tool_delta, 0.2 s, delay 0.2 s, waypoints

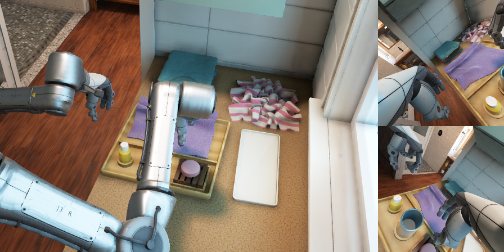R 15 812 852, -2 100 1, -13 -1 99, 40, tips 14 23 134, 26 79 136, 7 79 135, -11 44 71. L -205 813 934, -1 100 1, -36 1 -93, 39, tips 14 -23 134, 26 -78 136, 7 -78 136, -11 -43 71. Base. Camera 943, 3 68 74, 100 -5 0

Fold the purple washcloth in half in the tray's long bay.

R445535506498498534501t500500500i500500499m500501500r500500498 L557442508502501491500t500501500m500500499r500500500 B500500500
